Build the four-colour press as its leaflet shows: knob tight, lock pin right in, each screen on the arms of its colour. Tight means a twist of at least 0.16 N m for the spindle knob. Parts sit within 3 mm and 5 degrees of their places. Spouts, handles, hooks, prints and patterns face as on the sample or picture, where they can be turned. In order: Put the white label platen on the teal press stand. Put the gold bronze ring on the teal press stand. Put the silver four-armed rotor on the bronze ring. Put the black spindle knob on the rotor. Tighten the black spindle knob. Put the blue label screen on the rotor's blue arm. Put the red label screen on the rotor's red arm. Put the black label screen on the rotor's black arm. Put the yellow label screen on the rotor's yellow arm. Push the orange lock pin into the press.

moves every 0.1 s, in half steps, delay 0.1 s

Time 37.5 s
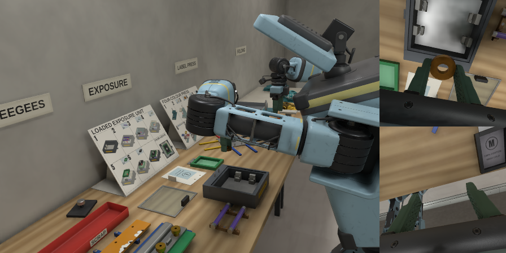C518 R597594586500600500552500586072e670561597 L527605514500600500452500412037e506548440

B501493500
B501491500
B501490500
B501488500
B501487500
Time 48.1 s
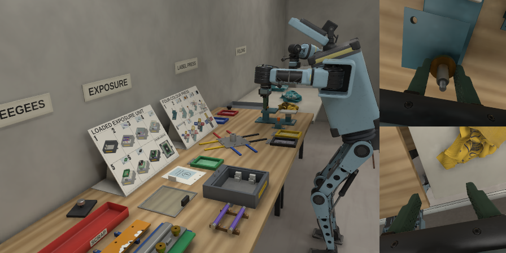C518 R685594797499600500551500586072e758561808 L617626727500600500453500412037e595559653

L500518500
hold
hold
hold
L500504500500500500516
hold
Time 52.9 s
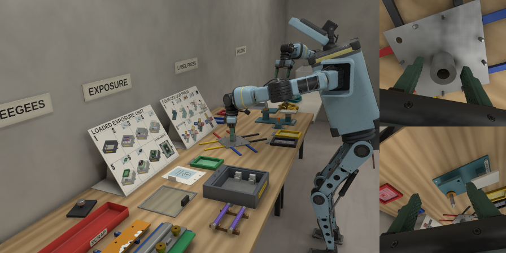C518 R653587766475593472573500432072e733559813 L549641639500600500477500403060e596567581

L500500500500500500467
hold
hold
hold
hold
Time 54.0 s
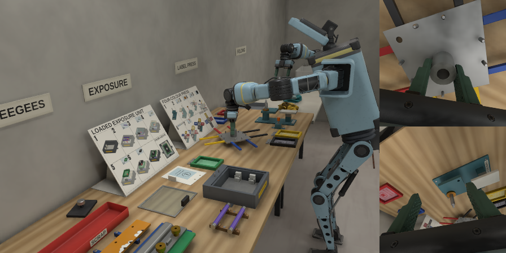C518 R653587766475593472573500432072e733559813 L552630642500600500475500403035e596563580

L553448572500518500500e488474527
L560456579500520500500e485480536
L560454579500520500500e485480538
L563456578501520499500e484480545
L562454580501520499500e484478551
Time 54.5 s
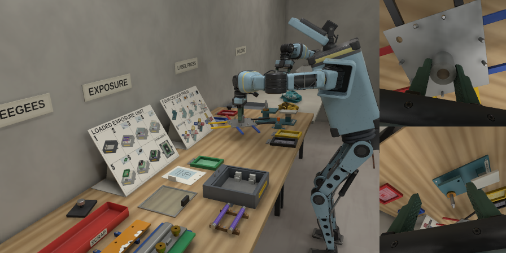C518 R653587766475593472573500432072e733559813 L566620660500600500459500409035e593559587

L560454579500520500500e484480560
L560456579500520500500e485478567
L559454580501520501500e489474565
L563456578500520500500e492474571
L563458578500520500500e495476576
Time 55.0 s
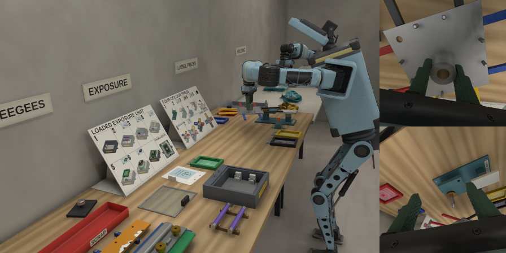C518 R653587766475593472573500432072e733559813 L582608682500600500443500418035e589553604

L562462580500522500500e498480579
L562472583500522500500e502482583
L565480583501520499500e508484586
L566488584501522499500e512490588
L566494584500522500500e518494590
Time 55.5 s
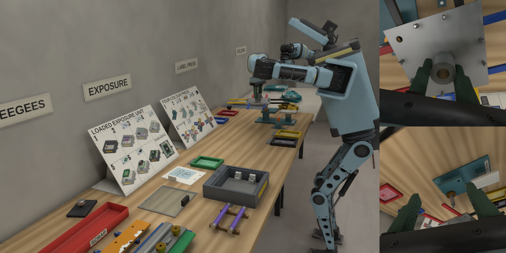C518 R653587766475593472573500432072e733559813 L600601705500600500427500431034e589547626

L565498583500520500500e524496593
L560494579501520501500e526496582
L549498562500516500500e523500562
L533496541500510500500e519500544
L516496518e509500520
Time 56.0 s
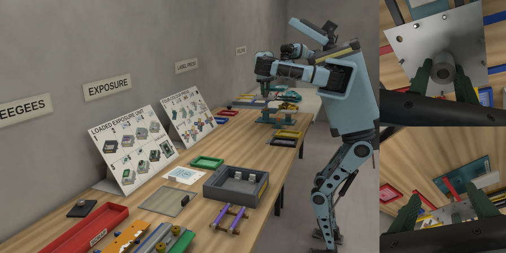C518 R653587766475593472573500432072e733559813 L616601726500600500416500446034e596547652

L504496504500502500500e503498506
Le500498497
hold
L499498499
L500506500500498500500
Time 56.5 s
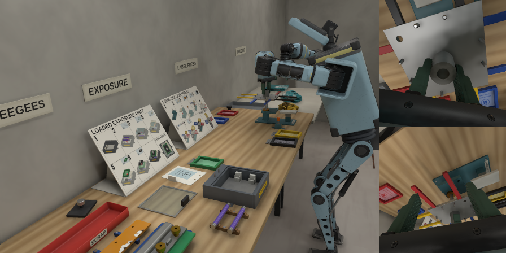C518 R653587766475593472573500432072e733559813 L617601727500600500415500447034e597547653

L499514501500496500500
L500518500
L500520500
L500520500
L500520500
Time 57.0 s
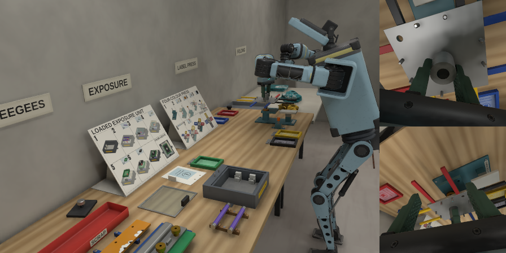C518 R653587766475593472573500432072e733559813 L616607727500600500416500445034e596550653

L500510500
hold
hold
L500506500
L500518500
L500532500
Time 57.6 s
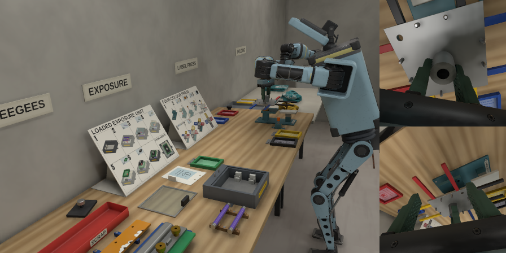C518 R653587766475593472573500432072e733559813 L616610727500600500416500445034e596552653

L500538500
L500534500
L500522500
L500508500
L500500500
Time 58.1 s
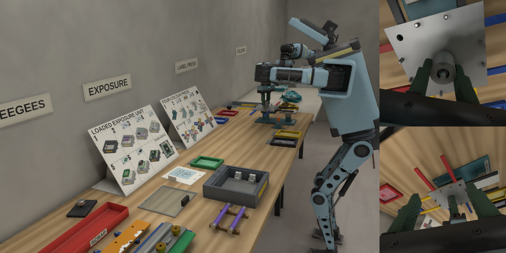C518 R653587766475593472573500432072e733559813 L616620727500600500416500445034e596557654

hold
hold
L500502500500500500518
hold
hold
hold
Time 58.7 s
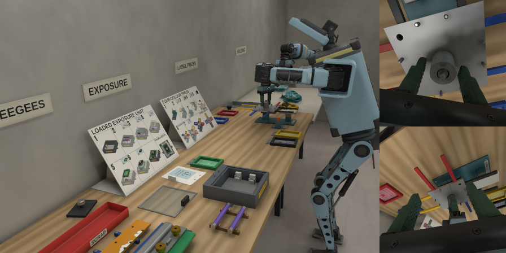C518 R653587766475593472573500432072e733559813 L616620727500600500416500445052e596557653

hold
hold
R501500507503484500487 L500482500
R504504516504466501500 L501460499
R509508528506442500500 L499442493e498462490
R512510539507422499500e480502500 L496436482500498500500
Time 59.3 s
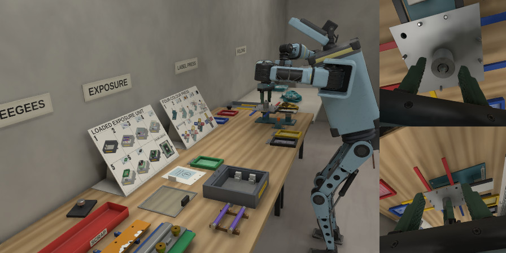C518 R654588768480593470585501447059e733560813 L617615727500600500416500445052e596555653

R510510544507412499500 L488448455500496500500
R512510545508408500500 L481462428500494500500
R512512545511406500500 L476476410500494500500
R510510549510406501500 L473476404500494500500
R511510552507406501500e476494499 L475478403500494500500
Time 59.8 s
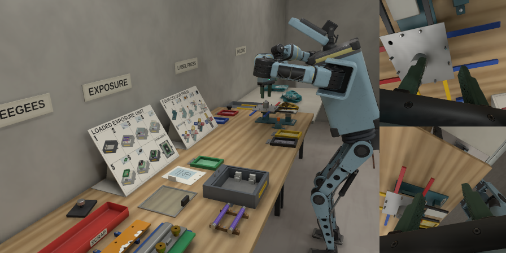C518 R657590781506596472596502529059e726561813 L612603710499600501419500442052e591548638

R511510552507406501500e487474499 L476478401499492499500
R509508551507406504500e494460497 L476478401499492499500
R508510552504406507500e503464497 L476478401500494500500
R505510552502406510500e507482499 L476480404500494500500
R505510552500406508500e513500501 L476480410499494499500
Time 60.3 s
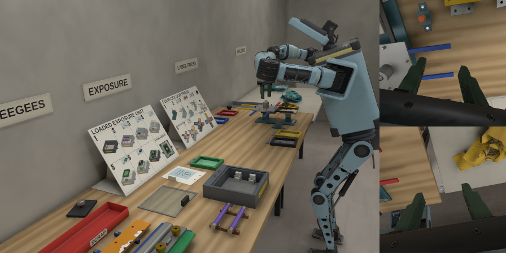C518 R659594795520597490537502593059e722555812 L606597682500600501423500437052e589546609

R505510552500406508500e516504501 L482484429499494499500
R502512552500406508500e518504501 L490490453
R501510551500406508500 L494492477
R502512549499406507500
R502510549496406507500
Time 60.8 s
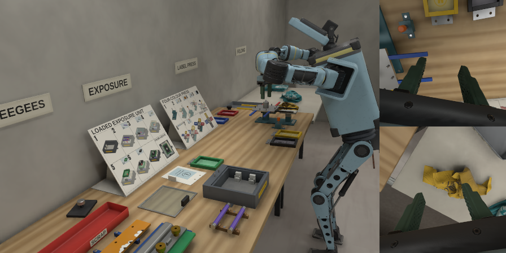C518 R660597810513599505451502587059e727556813 L602594668500600501425501434052e593547592

R502510549494406503500
R502510547493404501500
R502510544492406500500
R503510545492406500500
R503510545490406502500e511498500
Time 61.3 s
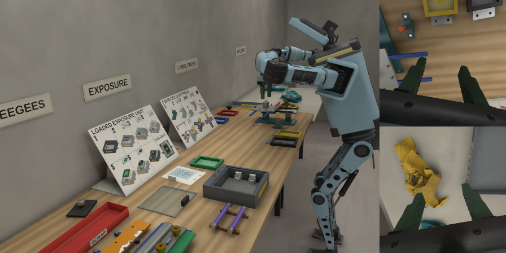C518 R661600824503600506400503507059e734559813 L602594668500600501425501434052e593547592

R505510544492408500500
R503508540492414500500
R503508531494432500500
R502506521497454500500
R500502511497478500500
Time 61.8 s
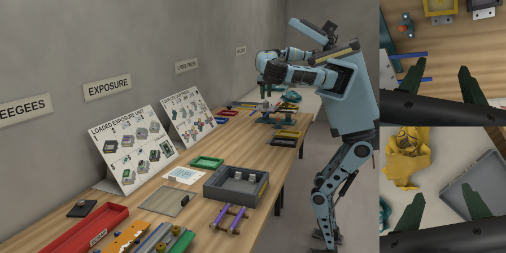C518 R661602833500600501417501444059e734559813 L602594668500600501425501434052e593547592

hold
hold
hold
B501500504
B503499515
B506499530
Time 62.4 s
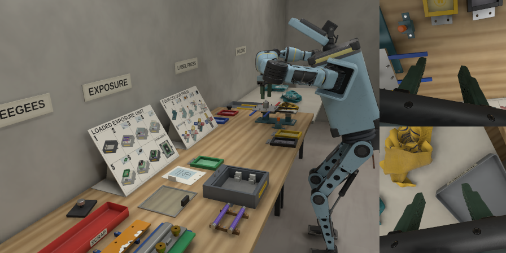C518 R661602834500600500420500439059e733559813 L602594668500600501425501434052e593547592

B510498545
B513498556
B514497564
B514497568
B514498568
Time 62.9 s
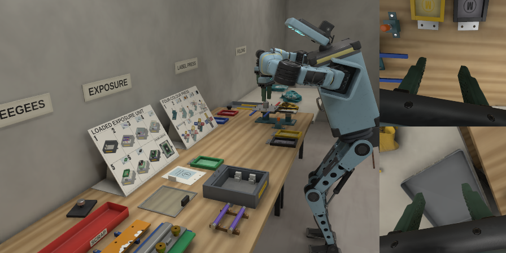C518 R627602826500600500432500426059e703559818 L599594652500600501438501421052e604547575

R501498499501498501500 B514498563
B512498554
R500500500500500500500 B509498543
B506499529
B503499513
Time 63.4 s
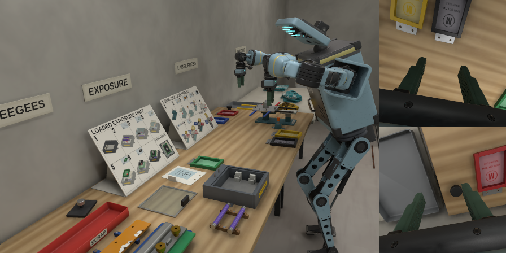C518 R588602807500600500451500413059e664559817 L600594632500600501457501410052e622547558

hold
R501500501
hold
hold
hold
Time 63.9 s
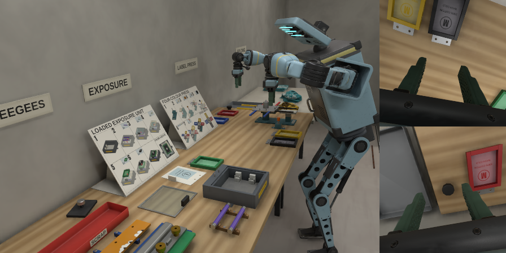C518 R585602805500600500453500412059e660559816 L600594630500600501459501409052e624547557

hold
R499502501
hold
hold
hold
R494514503500506500500
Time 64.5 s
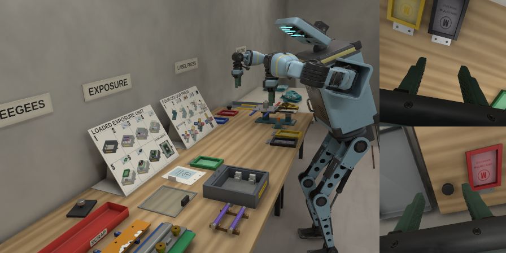C518 R585602805500600500453500412059e660559816 L600594630500600501459501409052e624547557

R485532507500514500500
R472556514500524500500
R463572520500532500500
R461582523500536500500
R459584522501538501500
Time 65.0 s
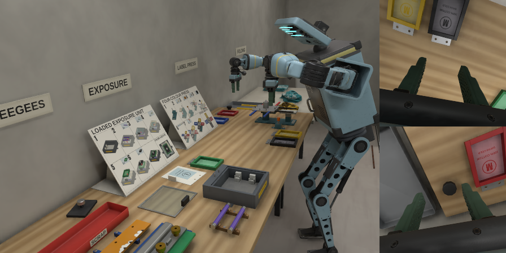C518 R579613808501600500439500421059e655562814 L600594630500600501459501409052e624547557

R461584520501536501500
R463578520501534501500
R470560516501526501500
R480540512501518501500
R489518506
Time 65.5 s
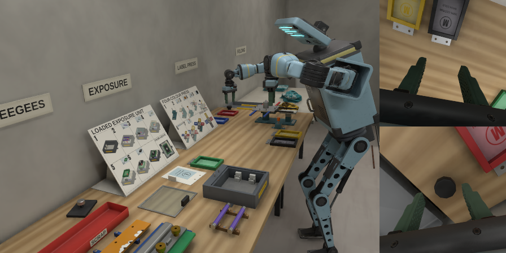C518 R569636814501600500416501446059e644571807 L600594630500600501459501409052e624547557

hold
R500500500
hold
hold
hold
R500514500499504501500
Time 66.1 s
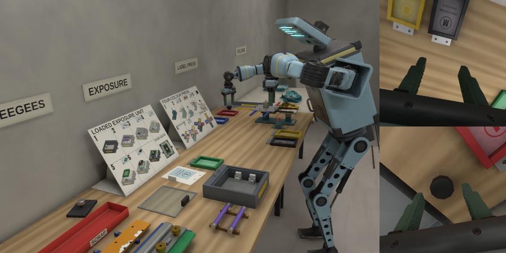C518 R568637814500600500415500448059e643571807 L600594630500600501459501409052e624547557

R501530501499508501500
R501538501
R501534501500502500500
R500520500
hold
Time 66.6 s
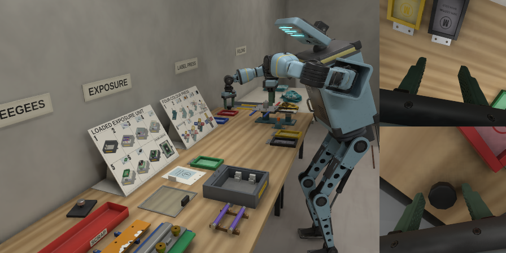C518 R568645815500600500413500451059e643574806 L600594630500600501459501409052e624547557

R500500500
R501500501500500500471
hold
R500500500
hold
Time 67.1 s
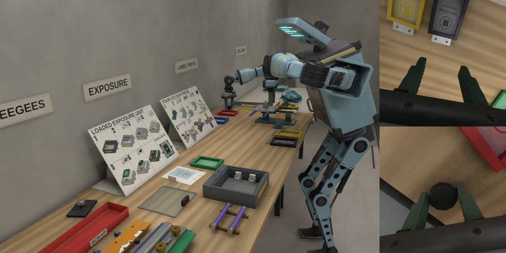C518 R568645815500600500413500451041e643574806 L600594630500600501459501409052e624547557

hold
hold
R500480500500500500490
R500460497500498500500
R508446486500492500500e513470513
R518442467500482500500
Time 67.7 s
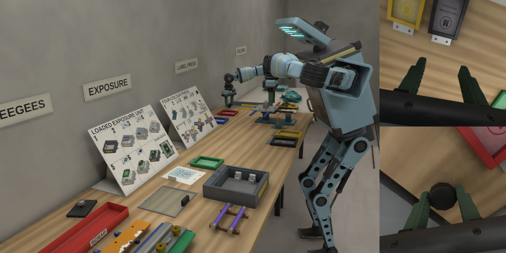C518 R568639814500600500414500450040e644573807 L600594630500600501459501409052e624547557

R532450442499466499500
R543462419499452499500
R547466412500446500500
R548466410499444499500
R550468409499446499500
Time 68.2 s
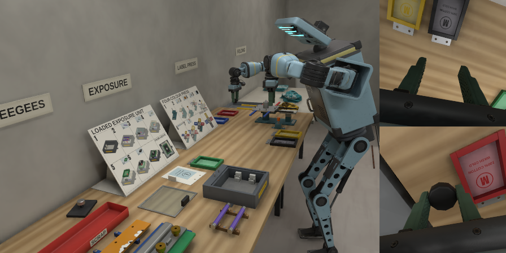C518 R579627795499600500440500420040e653567813 L600594630500600501459501409052e624547557

R548466408499446499500
R548466408499444499500
R548466408499444499500
R548468408499446499500e490484496
R548466408499446499500
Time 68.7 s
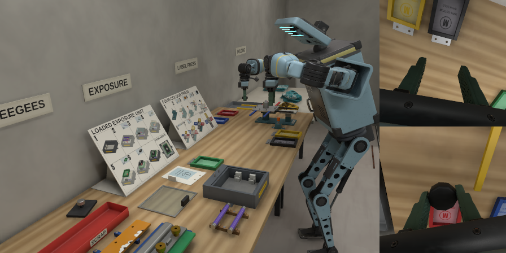C518 R593618770499600500488500401040e656565814 L600594630500600501459501409052e624547557

R548466408499446499500
R548466408499446499500
R548466408500446500500
R548468410500446500500
R548470410499446499500e450482468
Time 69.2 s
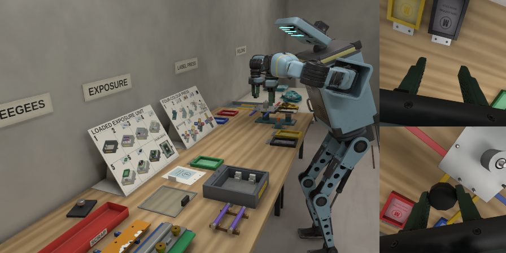C518 R606609745499600500539500408040e648561811 L600594630500600501459501409052e624547557

R546472413499448499500e446476461
R536484432500460500500
R525498454500472500500
R514502477499486499500
hold
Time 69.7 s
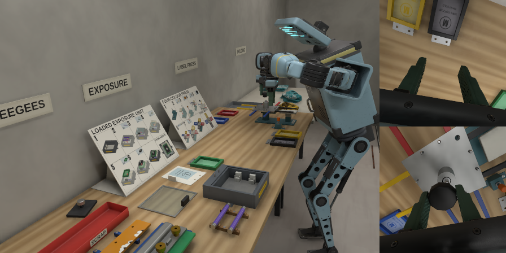C518 R616604727500600500570500429040e636557801 L600594630500600501459501409052e624547557

hold
hold
R501508499
R504516499
R506518500
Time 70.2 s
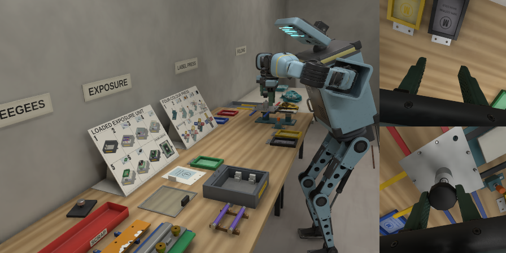C518 R617605727500600499570500429040e635557801 L600594630500600501459501409052e624547557

R503516500
R503516500
R503516500
R500514500
R500514500
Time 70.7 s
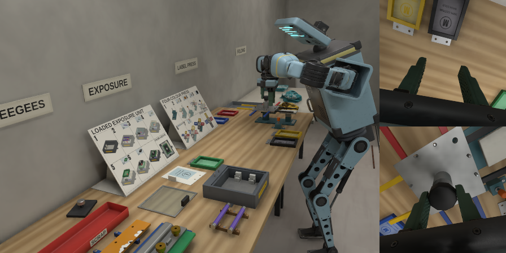C518 R618610727500600500570500429040e635560801 L600594630500600501459501409052e624547557

hold
R499506501
hold
hold
R499506501500546500504
R499506501500592500500e500496500
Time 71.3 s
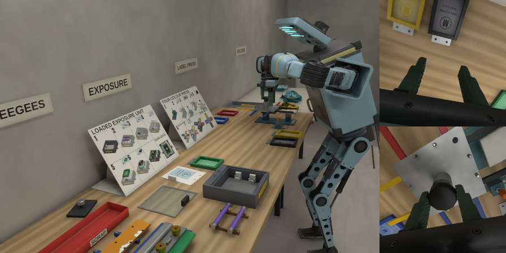C518 R618611727500600499567500426040e635561801 L600594630500600501459501409052e624547557

R500506500500608500500
R500506500500610500500
R500506500499610499500e501494499
R500506500499610499500
R499506499500610500500
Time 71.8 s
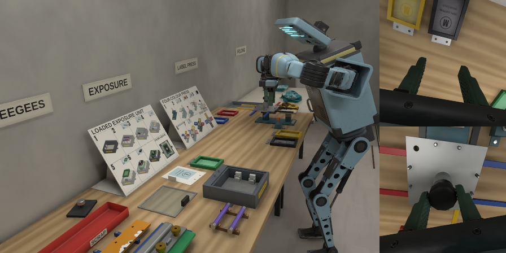C518 R618611727500600500473500404041e635559801 L600594630500600501459501409052e624547557

R499506499500610500500
R499506499499610501500e501496501
R499506499499612501500
R499506499499610501500
R499504499499610501500e501498501
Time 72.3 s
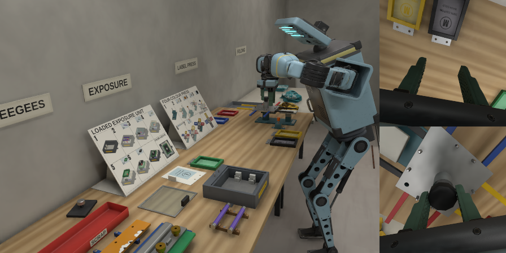C518 R618611727500600500403500475041e635558801 L600594630500600501459501409052e624547557

R497504497499610501500
R497504497499610501500
R497504497499610501500e501494501
R496504499499610501500
R496504499499610501500
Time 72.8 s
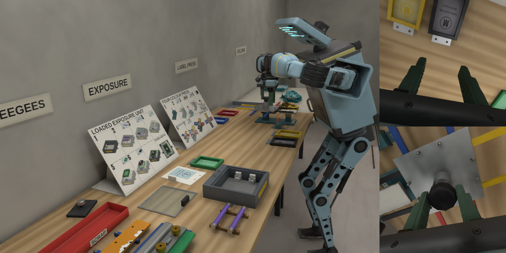C518 R618611727500600500429501570041e636557801 L600594630500600501459501409052e624547557

R496504499499612501500e501494499
R496504499500612500500
R496504499500610500500
R496504499500610500500
R494504500501610501500e500494503
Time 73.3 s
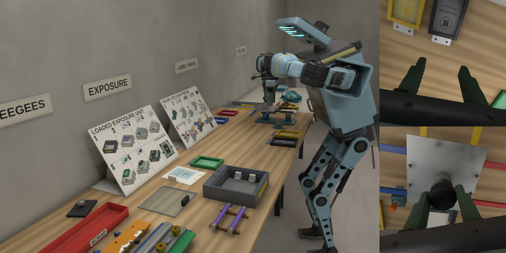C518 R618611727501600499524500597041e636556801 L600594630500600501459501409052e624547557

R496504501501610501500
R496504501501610501500
R496504501500612500500e500494500
R496504501500604500500
R496504501500564500500
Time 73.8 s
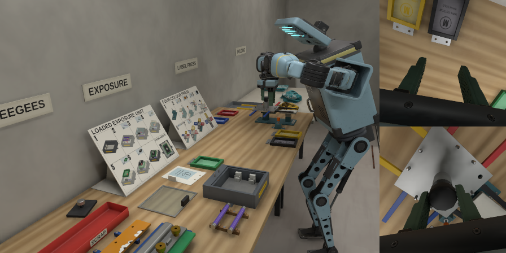C518 R618611726500600499596500529041e636555801 L600594630500600501459501409052e624547557

R496504501501524501500
hold
hold
R497504503500500500510
R497504503500500500508
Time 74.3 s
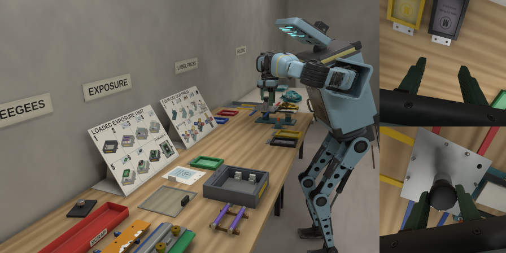C518 R618611726500600500599500510041e636554801 L600594630500600501459501409052e624547557

hold
hold
R501500499500492500500
R501500499500456500500
R500500500500416500500e500500500
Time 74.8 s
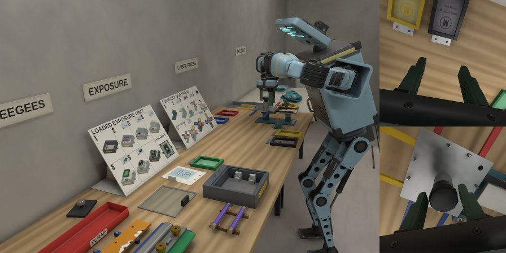C518 R618612727500600500599500517049e636555801 L600594630500600501459501409052e624547557

R500500500500396500500
R500500500500394500500
R500500500500394500500
R499500499500394500500e500500500
R500500500500396500500
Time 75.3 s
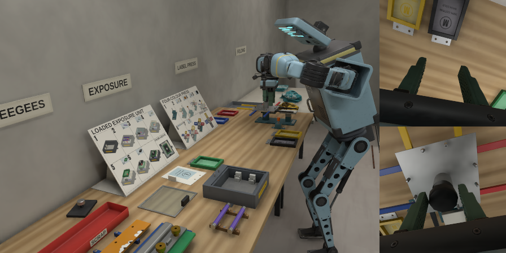C518 R618612727500600500541500591049e636556801 L600594630500600501459501409052e624547557

R500500500500394500500
R500502500500394500500
R500500500500394500500e500500500
R500500500500394500500
R500500500500394500500
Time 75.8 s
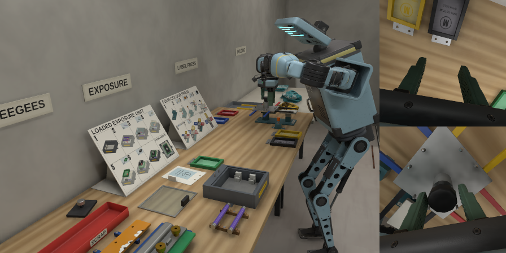C518 R618612727500600500445500584049e636557801 L600594630500600501459501409052e624547557

R500500500500394500500
R500500500500394500500e500500500
R500500500500394500500
R500500500500394500500
R500500500500394500500
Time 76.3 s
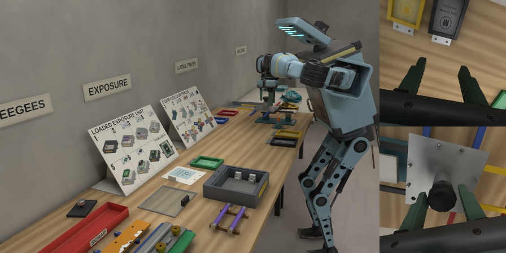C518 R618612727500600500400500498049e635558801 L600594630500600501459501409052e624547557

R500500500500394500500e500500500
R500500500500394500500
R500500500500394500500
R500500500500394500500
R500500500500394500500e500500500
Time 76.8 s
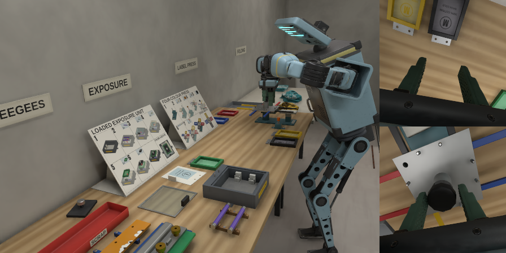C518 R618612726500600499449499414049e635560801 L600594630500600501459501409052e624547557

R500500500500394500500
R500500500501394501500
R500500500501394501500e499502499
R500500500500394500500
R500500500501394499500
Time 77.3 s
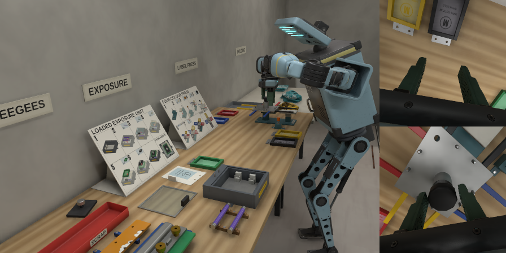C518 R618611727499600500545500411049e635560801 L600594630500600501459501409052e624547557

R500502500501402499500e499502501
R500500500500438500500
hold
R500500500
hold
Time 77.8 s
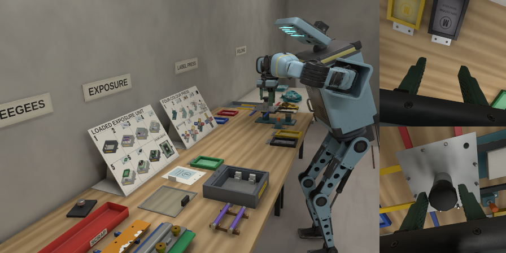C518 R618611727500600500587500450049e635561801 L600594630500600501459501409052e624547557

R500502500500500500488
hold
R500500500
R499500501500500500493
R499500501500508500500
R499500501500546500500
